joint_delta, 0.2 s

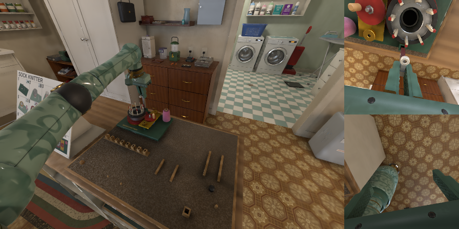R joints 145 76 -108 119 158 -132 93, 402 -363 232, -1 0 -100, 0 -100 0, 110. L joints 98 38 -62 45 106 -115 -139, 685 422 139, 17 0 -99, 1 100 0, 9. Torso joints 222. Base. Camera 198 36 469, 73 33 -60, 41 -91 0

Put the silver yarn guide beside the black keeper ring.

L491503501507496509499491 B500500500
